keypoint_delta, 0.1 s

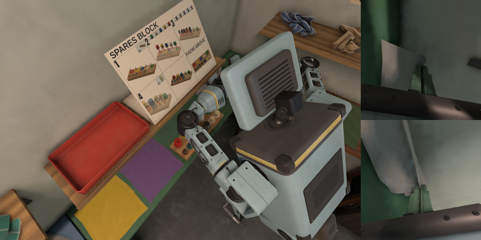R 217 836 941, -61 42 67, -29 -91 31, 2. L 76 835 807, -61 42 67, -30 -91 30, 2. Base. Camera 969, -5 84 54, 100 6 0

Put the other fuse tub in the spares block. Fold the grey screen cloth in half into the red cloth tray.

R500500500500497502502505499 L500500500499496501501505498 B500500500
